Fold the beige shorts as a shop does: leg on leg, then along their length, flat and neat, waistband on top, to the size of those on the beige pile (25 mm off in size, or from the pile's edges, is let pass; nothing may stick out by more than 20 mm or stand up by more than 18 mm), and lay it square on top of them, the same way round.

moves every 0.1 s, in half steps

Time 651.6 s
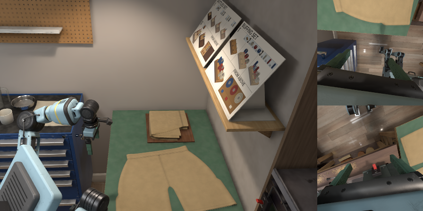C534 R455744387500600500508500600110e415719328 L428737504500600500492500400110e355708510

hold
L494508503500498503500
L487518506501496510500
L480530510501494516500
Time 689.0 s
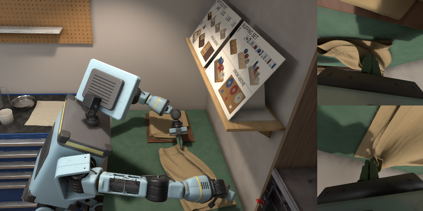C534 R602802486543579545422507562002e506740443 L546804577517574435598490514003e466741631

R503514500505512506500 L500508500498490510500
R501510501504510504500 L500504500498494507500
hold
R500500497 L500500500
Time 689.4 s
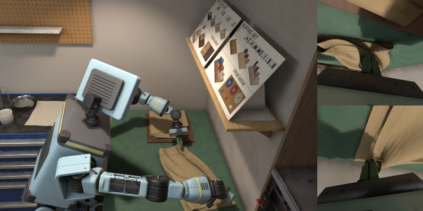C534 R603805486543579544426503567002e507741444 L546805577516574435598495519003e467741631

hold
hold
hold
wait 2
R495500494 L500502500
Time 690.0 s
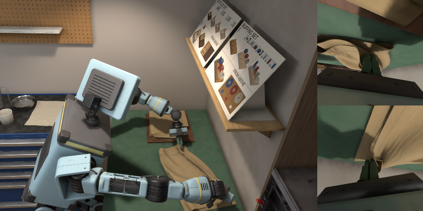C534 R602805486543579544426503567002e507741443 L546805577516574435598495519003e467741631

R486500488499500501500 L501506499
R482500484 L501508499
R482502484497500503500e494490470 L501508499
R485506487 L501508499
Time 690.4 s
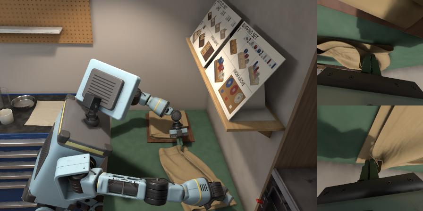C534 R599805483542580543426503567002e506738437 L547806576516574435598495519003e467742630

R488512489 L501510499
R492514491499502501500 L501508499
R495512494498500504514 L503506500500498500513
R497508497 L504504502
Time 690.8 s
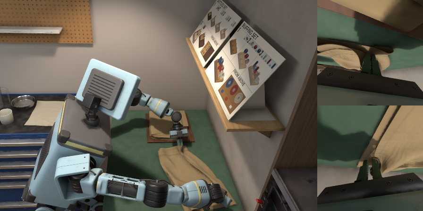C534 R597807481541581543426502567012e505738435 L547808576517574435598495520003e467743630

R499504501500500500514 L506502503500500500523
L510498502
R500498500 L510498502
R502496496499500501500 L507496507e501510499
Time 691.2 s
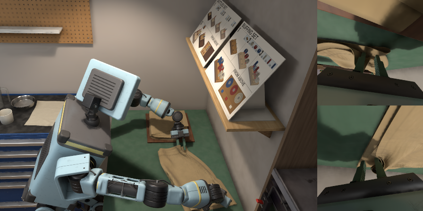C534 R597807481541581543426502567026e505738435 L549808577517574435598495520026e468744628

R500492492 L502494514e493510507
R501486489499502501500 L499490523501500501500
R499482484497502503500 L496482522503500500500
R498476486497502503500 L496474520503500500500
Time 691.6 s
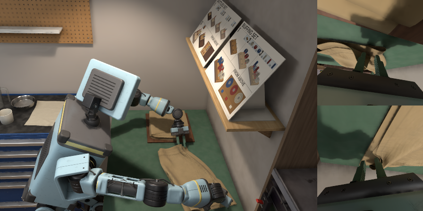C534 R597804479540582541426502568026e505736434 L549805581517575436598495520026e467744630

R498470489497504503500 L496470517504500502500
R496468493496506504500 L497460511506500500500
R493464495495506507500 L497454506507500502500
R490458498495506507500e497472497 L493446501508500503500
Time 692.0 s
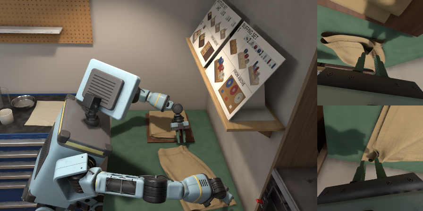C534 R596798477539584537429502570026e504730434 L548797583516577439598495519026e466739632

R492454500494506505500 L489438497510500502500
R490452501494506505500 L485430495511500503500e490446504
R490452504494508508500 L485430495511500503500e492442500
R490458504495508507500 L486438494511500503500
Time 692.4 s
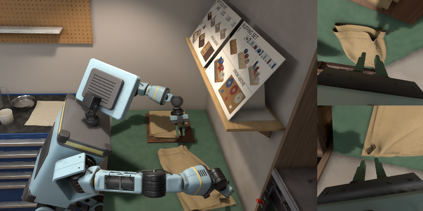C534 R594786477536588531433502574026e503722434 L545781582514583446598496519026e464727632

R494468505496506504500 L488450492510500502500
R497484503497502503500 L492472494
R499494501 L499488499
L500500500501500501500
